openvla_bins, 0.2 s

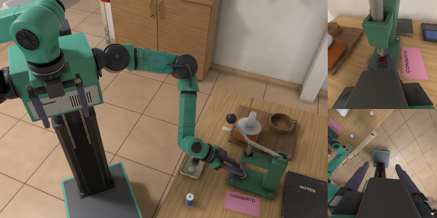R -229 19 686, 0 70 71, -93 27 -26, 80. L 293 235 1131, 83 45 34, -9 71 -70, 23. Camera 1850, 0 -70 -71

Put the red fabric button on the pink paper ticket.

128 128 128 128 128 128 255 118 127 126 128 128 128 58
